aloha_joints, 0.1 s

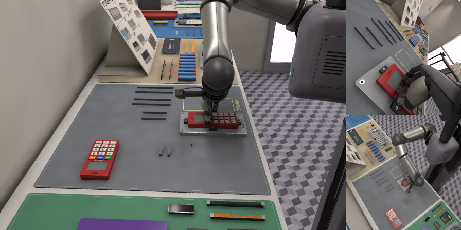R joints 111 -9 67 105 105 98 1, 321 77 19, 1 0 -100, 25 -97 0, 9, tips 15 25 89, 15 55 90, 5 36 62, -8 34 55. Torso joints 726. Base. Camera 175 826 473, 27 -82 -50, -95 -30 -1
[1.929, -0.162, 1.171, 1.831, 1.840, 1.705, 0.024, 0.11, 0.015, 0.025, 0.089, 0.015, 0.055, 0.090, 0.005, 0.036, 0.062, -0.008, 0.034, 0.055, 0.726, 0.000, 0.000, 0.000]

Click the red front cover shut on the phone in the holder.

[1.916, -0.168, 1.156, 1.825, 1.832, 1.693, 0.022, 0.04, 0.015, 0.028, 0.089, 0.015, 0.052, 0.090, 0.005, 0.036, 0.060, -0.008, 0.034, 0.053, 0.725, 0.000, 0.000, 0.000]
